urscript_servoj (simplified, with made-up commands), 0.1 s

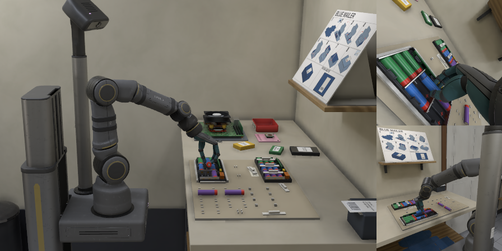R joints -26 -12 4 128 -34 37 47, 402 138 58, 1 -11 -99, 100 6 0, 12, tips 13 28 105, 20 53 105, 5 52 106. Torso joints 386. Base. Camera 264 -1561 668, 3 96 -27, 100 -3 1
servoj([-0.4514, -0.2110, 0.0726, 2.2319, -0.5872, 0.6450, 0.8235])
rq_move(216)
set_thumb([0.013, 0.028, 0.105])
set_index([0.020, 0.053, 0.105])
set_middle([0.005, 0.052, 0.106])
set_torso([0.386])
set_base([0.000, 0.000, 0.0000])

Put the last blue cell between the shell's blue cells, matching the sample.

servoj([-0.4430, -0.1880, 0.1166, 2.2247, -0.6281, 0.6699, 0.9376])
rq_move(255)
set_thumb([0.015, 0.044, 0.099])
set_index([0.019, 0.047, 0.103])
set_middle([0.005, 0.044, 0.102])
set_base([0.000, 0.000, -0.0003])
